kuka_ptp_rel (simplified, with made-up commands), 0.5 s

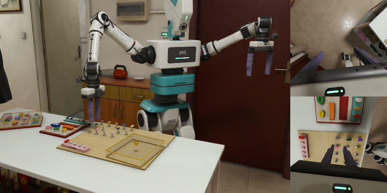R joints 1 132 -56 110 135 -36 121, 225 -583 88, 1 -1 -100, -54 84 -1, 38. L joints 124 34 -111 75 -63 97 -143, 521 235 313, 0 0 -100, 0 -100 0, 128. Torso joints 359. Base. Camera 1497 -923 538, -87 43 -25, 44 90 0

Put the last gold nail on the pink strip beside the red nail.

R: PTP_REL {A1 -8.04, A2 7.84, A3 -3.48, A4 20.78, A5 -7.00, A6 20.89, A7 11.60}
L: PTP_REL {A1 0.04, A2 -0.01, A3 0.00, A4 0.06, A5 0.01, A6 0.00, A7 0.07}
